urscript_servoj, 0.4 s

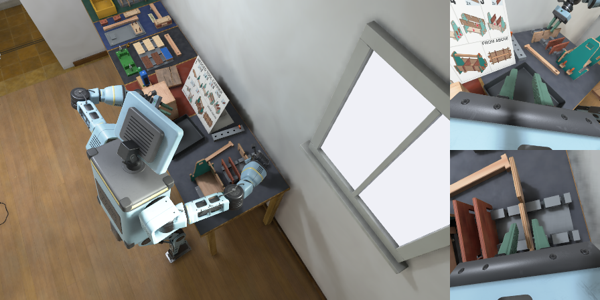R joints 96 21 -106 46 -54 55 -66, 643 -141 93, 10 49 -87, 98 -20 0, 27. L joints 60 97 -67 117 -26 27 -81, 421 366 236, 56 -68 -47, -77 -64 0, 30. Torso joints 487. Base. Camera -8 -733 1791, 30 38 -87, 79 -62 0
servoj([1.6771, 0.3593, -1.8465, 0.8073, -0.9379, 0.9629, -1.1592]) # right
rq_move(192) # right
servoj([1.0520, 1.6980, -1.1625, 2.0408, -0.4573, 0.4695, -1.4099]) # left
rq_move(185) # left
set_torso([0.487])
set_base([0.000, 0.000, 0.0000])

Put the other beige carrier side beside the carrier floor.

servoj([1.6195, 0.3094, -1.8307, 0.7181, -0.9355, 0.9521, -1.2079]) # right
